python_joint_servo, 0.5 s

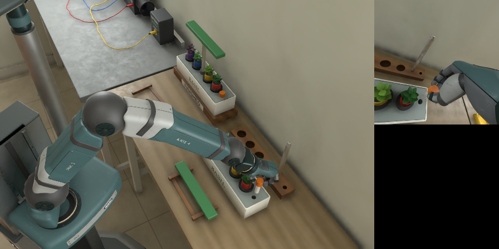R joints -42 30 98 14 8, 506 433 166, -5 8 -100, 81 58 1, 17, tips 15 29 124, 21 61 125, 4 61 125. Torso joints 666. Base. Camera 661 -203 1154, -37 54 -76, 82 57 0
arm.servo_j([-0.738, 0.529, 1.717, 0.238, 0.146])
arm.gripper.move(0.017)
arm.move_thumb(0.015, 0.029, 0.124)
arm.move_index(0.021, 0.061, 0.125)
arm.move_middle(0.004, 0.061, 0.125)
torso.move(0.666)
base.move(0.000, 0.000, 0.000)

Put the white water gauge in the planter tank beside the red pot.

arm.servo_j([-0.733, 0.534, 1.751, 0.207, 0.146])
arm.gripper.move(0.002)
arm.move_thumb(0.016, 0.036, 0.123)
arm.move_index(0.021, 0.056, 0.124)
arm.move_middle(0.004, 0.057, 0.124)
